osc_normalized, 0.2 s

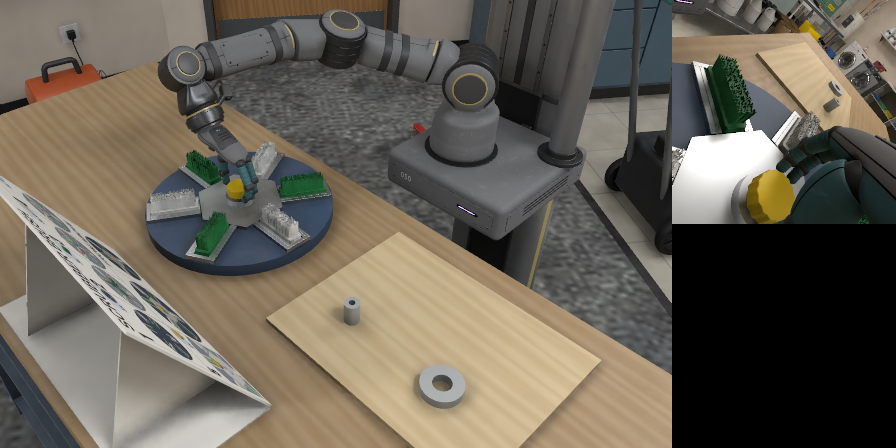R 528 -132 57, 1 0 -100, -2 100 0, 51, tips 13 8 104, 18 71 105, 3 71 105. Base. Camera 1036 655 726, -53 -56 -63, -73 69 0

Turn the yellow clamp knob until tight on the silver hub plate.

[0.000, 0.000, 0.000, 0.000, 0.000, 0.000, -0.26, 0.000, 0.000, 0.000, 0.000, 0.000, 0.000, 0.000, 0.000, 0.000, 0.000, 0.000, 0.000]
